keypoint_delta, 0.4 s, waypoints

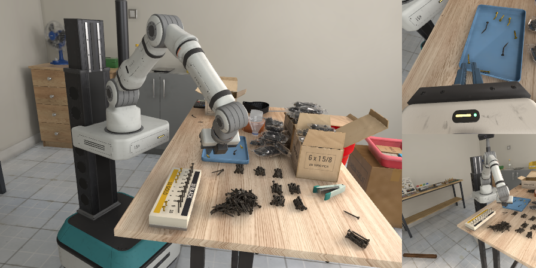R 50 368 896, -17 71 69, 97 0 24, 12. Base. Camera 412, 1 33 94, 100 -4 0

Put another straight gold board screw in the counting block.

R493524532501502499501501499 B500500500
